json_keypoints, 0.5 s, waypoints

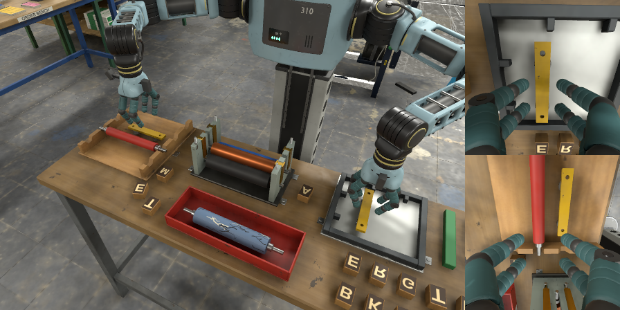R 498 -300 958, -1 0 -100, -100 -2 1, 46, tips 19 -31 131, 19 31 131, -19 31 131, -19 -31 131. L 450 341 879, 0 0 -100, -2 100 0, 34, tips 19 25 131, 19 -25 131, -19 -25 131, -19 25 131. Base. Camera 1025 273 1469, -65 -35 -67, -46 89 -1
{"right": {"points": [499.1, -300.8, 1077.9, 531.3, -299.5, 957.7, 465.6, -301.1, 958.1], "thumb": [19.0, -30.7, 131.3], "index": [18.6, 31.2, 131.2], "middle": [-18.6, 31.4, 131.2], "ring": [-18.6, -31.1, 131.2]}, "left": {"points": [449.9, 341.0, 998.9, 449.4, 368.2, 878.9, 450.6, 314.4, 878.8], "thumb": [18.5, 25.3, 131.0], "index": [18.6, -24.8, 131.0], "middle": [-18.6, -24.8, 131.3], "ring": [-18.6, 24.9, 130.7]}, "base": [0.0, 0.0, 0.000]}

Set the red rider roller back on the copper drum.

{"right": {"points": [508.1, -363.3, 1028.6, 540.2, -363.0, 908.4, 475.0, -364.6, 908.7], "index": [18.6, 30.9, 131.2], "middle": [-18.6, 30.8, 131.1], "ring": [-18.6, -31.0, 131.2]}, "left": {"points": [450.0, 340.7, 998.9, 449.5, 368.0, 879.0, 450.7, 314.2, 878.9], "thumb": [18.5, 25.1, 131.0], "index": [18.6, -25.3, 130.9], "middle": [-18.6, -24.6, 130.6], "ring": [-18.6, 24.5, 130.7]}, "base": [0.1, 0.0, 0.000]}
